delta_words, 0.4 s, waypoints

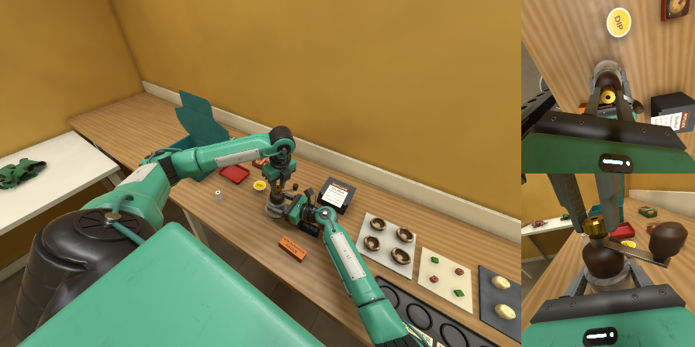R 60 631 480, -79 25 56, 58 0 82, 73. L 63 544 478, 1 100 1, 85 -1 53, 28. Base. Head 37 44. Camera 688, 0 70 71, 100 0 0

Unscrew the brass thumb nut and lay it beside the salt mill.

R left 1 up 1 tipaway 0 close 8 L up 1 ccw 29 close 10 B500500500
